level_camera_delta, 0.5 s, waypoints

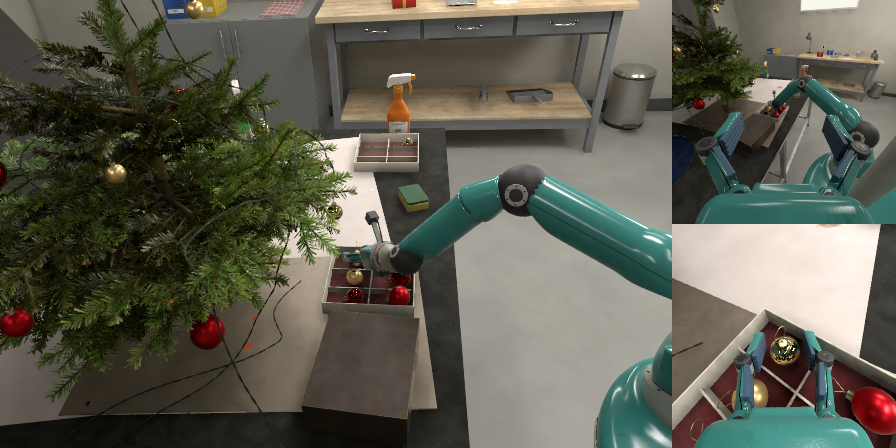R -11 845 1044, -45 51 73, 87 7 49, 48. L 313 391 329, -28 7 96, 96 5 28, 96. Camera 1690, -4 58 81, 100 8 0

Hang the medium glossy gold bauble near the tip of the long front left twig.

R501509498 L500500500
